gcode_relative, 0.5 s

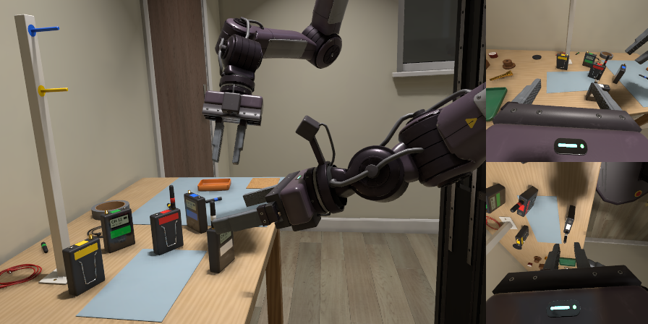R 373 -79 987, 23 36 -91, -96 22 -15, 28. L 366 109 942, 84 -44 -31, -46 -89 2, 102. Base. Camera 400 689 1145, -7 -97 -22, -99 9 -6

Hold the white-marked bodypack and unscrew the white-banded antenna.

T1 G91 G1 X15.7 Y29.3 Z-15.4 A-8.4 B14.4 C-39.8 S27.6
T2 G91 G1 X-15.9 Y-58.6 Z-26.2 A1.3 B0.9 C-1.8 S102.0
